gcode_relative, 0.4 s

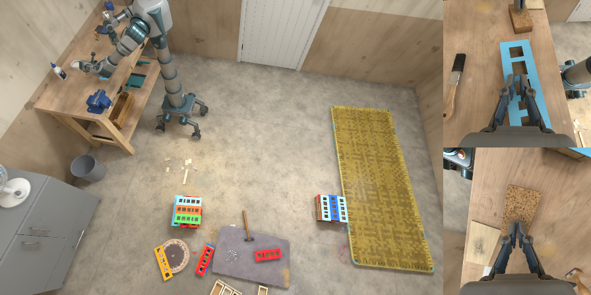R 509 -130 893, 0 1 -100, 90 43 0, 4. L 530 126 913, -5 -72 -70, -100 8 0, 10. Base. Camera -755 1325 2316, 9 -42 -90, -98 -21 0

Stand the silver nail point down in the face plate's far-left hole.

T1 G91 G1 X-0.3 Y0.3 Z-6.3 A0.0 B0.0 C0.0 S7.0
